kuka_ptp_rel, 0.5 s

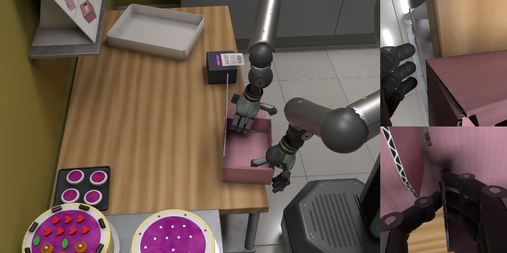R joints 85 12 -113 90 -64 -18 92, 533 -29 857, 23 -1 -97, 24 97 4, 0, tips 0 -7 142, 23 7 146, 0 7 145, -23 7 146. L joints 85 30 -126 113 -57 -42 -20, 474 178 820, 39 10 -91, 91 -18 37, 68, tips 0 44 144, 23 -41 147, 0 -41 147, -23 -40 146. Torso joints 801. Base. Camera 736 1035 1992, -2 -69 -73, -100 5 -2

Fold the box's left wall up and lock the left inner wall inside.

R: PTP_REL {A1 0.71, A2 0.19, A3 0.59, A4 1.03, A5 -0.95, A6 0.14, A7 0.80}
R: SET_thumb({thumb_x 0.0, thumb_y -17.4, thumb_z 7.6})
R: SET_index({index_x 0.0, index_y 13.1, index_z 4.8})
R: SET_middle({middle_x 0.0, middle_y 10.0, middle_z 3.0})
R: SET_ring({ring_x 0.0, ring_y 11.0, ring_z 3.7})
L: PTP_REL {A1 0.03, A2 0.06, A3 -0.04, A4 0.35, A5 -0.12, A6 -0.29, A7 0.29}
L: GRIP(63.9)
L: SET_thumb({thumb_x 0.0, thumb_y -1.4, thumb_z 0.8})
